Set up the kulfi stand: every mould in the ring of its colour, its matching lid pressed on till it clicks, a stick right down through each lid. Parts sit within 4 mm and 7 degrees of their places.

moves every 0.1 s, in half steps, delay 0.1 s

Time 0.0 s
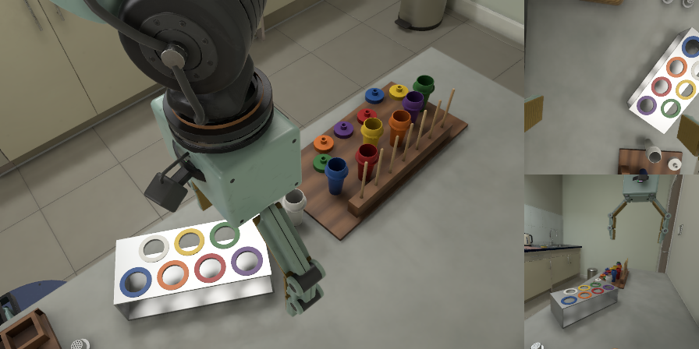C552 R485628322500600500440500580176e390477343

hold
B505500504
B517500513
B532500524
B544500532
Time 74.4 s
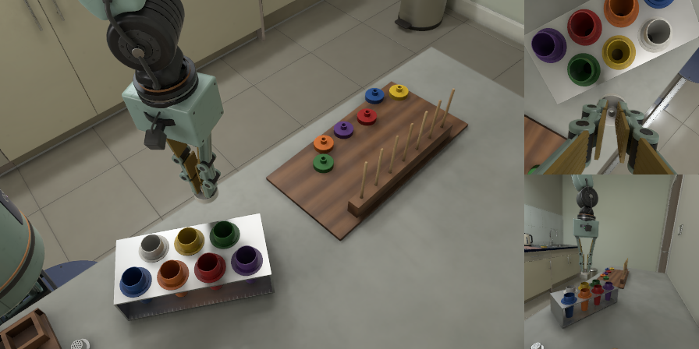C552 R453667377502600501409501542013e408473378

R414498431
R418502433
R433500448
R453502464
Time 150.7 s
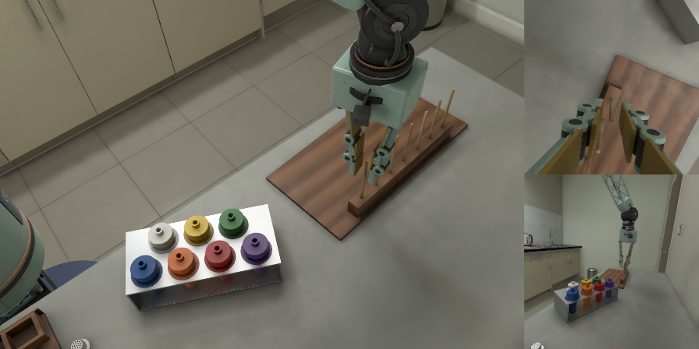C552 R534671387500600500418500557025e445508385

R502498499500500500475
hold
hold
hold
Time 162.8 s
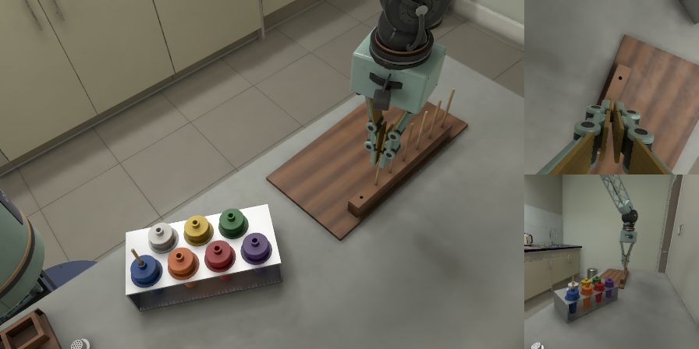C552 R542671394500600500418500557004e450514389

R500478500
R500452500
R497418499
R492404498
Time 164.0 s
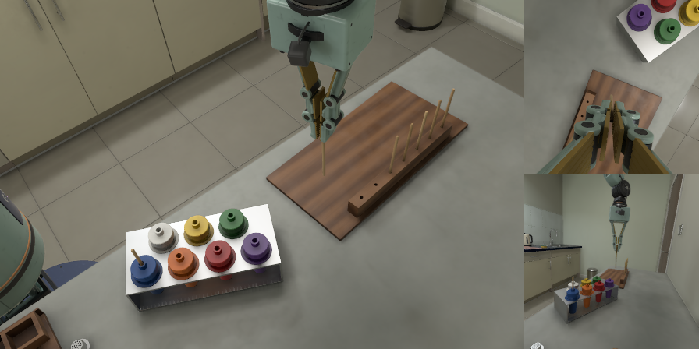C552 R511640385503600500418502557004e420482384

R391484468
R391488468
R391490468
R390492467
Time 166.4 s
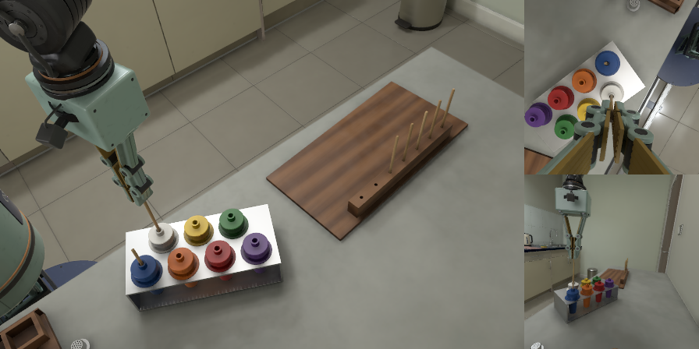C552 R436648362500600500418500557004e383459371

R500568500
R500572500
R500562500
R500550500
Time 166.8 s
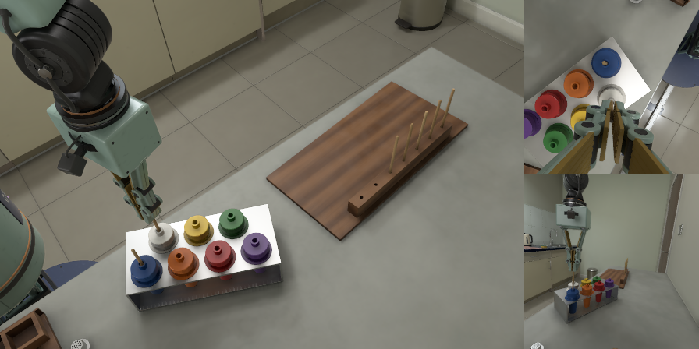C552 R436661362499600500418499557004e394465369

R500534500
R500522500
R498510501
R500506500
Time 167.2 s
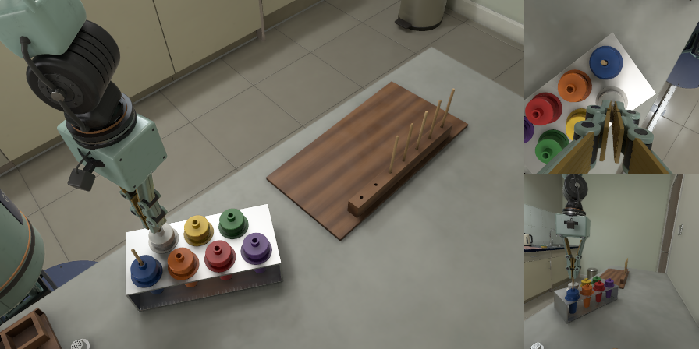C552 R436668362500600500418500557004e403471368

hold
hold
hold
R500500500500500500518
hold
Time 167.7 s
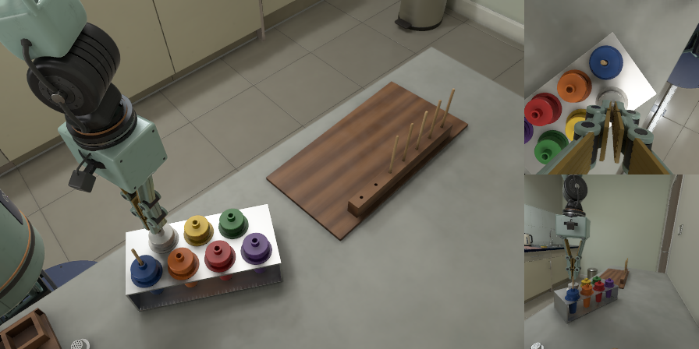C552 R436669362500600500418500557004e404471368

hold
hold
R500496500
R500478500
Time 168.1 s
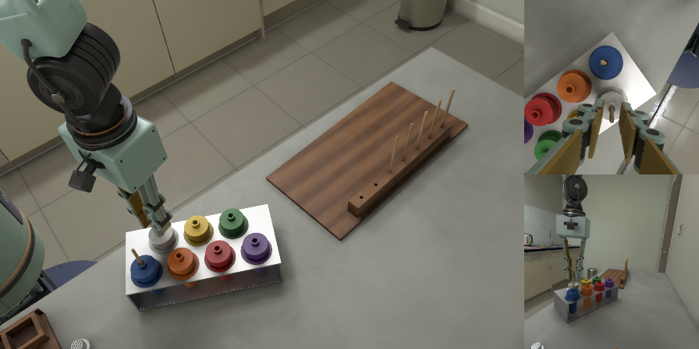C552 R436669362500600500418500557024e403471368

R500456500
R501430502
R511420503
R539440513
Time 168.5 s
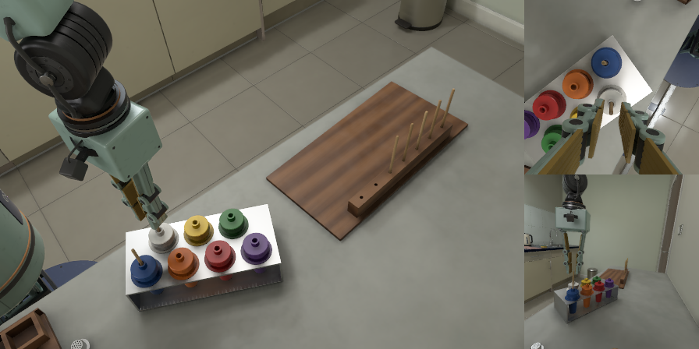C552 R436660362500600500418500557024e394465370

R573474524
R598496533
R604500536
R607500537
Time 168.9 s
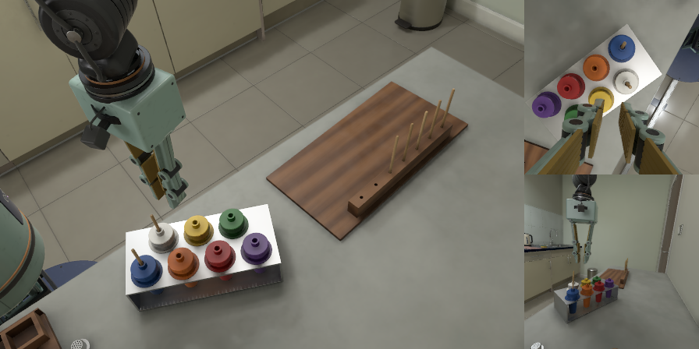C552 R452651368499600499418500557024e396466375

R607504537
R607502537
R609502536
R609502536
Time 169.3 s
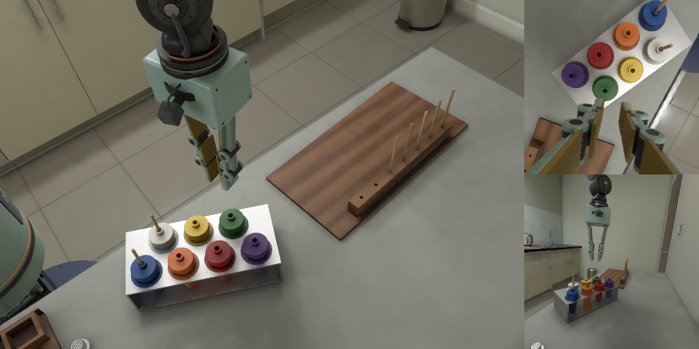C552 R475651375498600499418499557024e408473379

R607504537
R608502539
R607502537
R607502537
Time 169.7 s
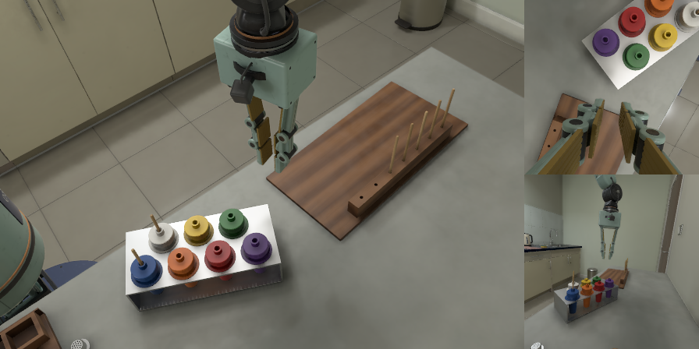C552 R495651382498600499418499557024e417480383

R607504537
R609504536
R607504537
R607508537
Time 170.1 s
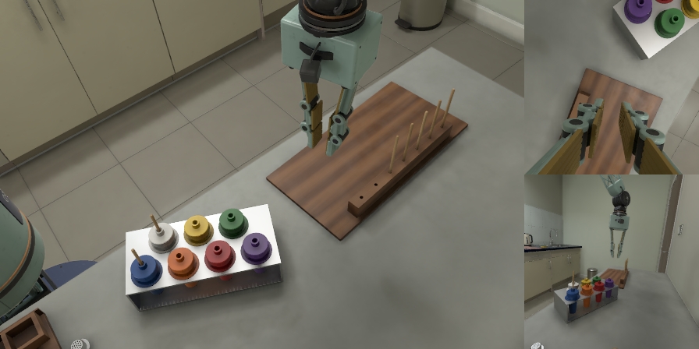C552 R520651391497600499418498557024e433493388

R607512537
R606518535
R598524533
R575530525
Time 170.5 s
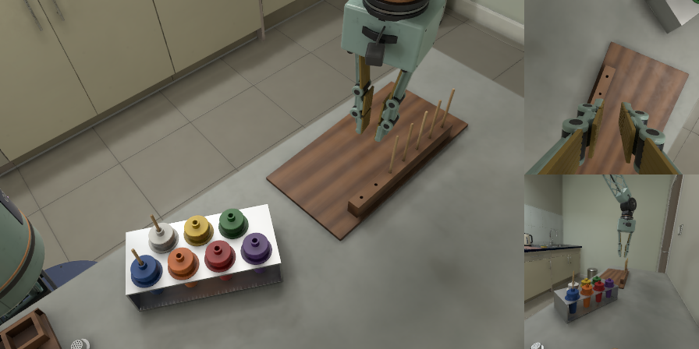C552 R542653399497600499418498557024e446509392

R547532515
R522520506
hold
R500500500502500495500
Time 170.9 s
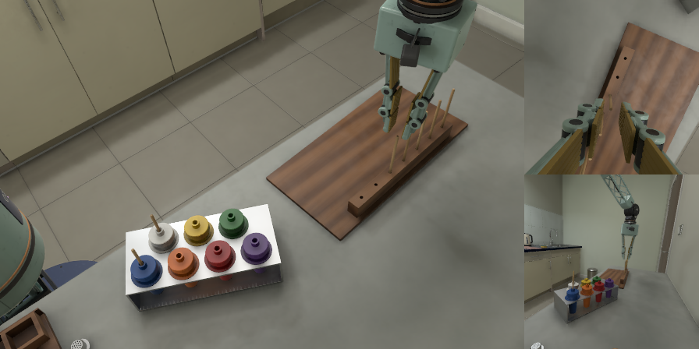C552 R551658402498600499418499557024e450515393

hold
hold
R500514500
R498530501
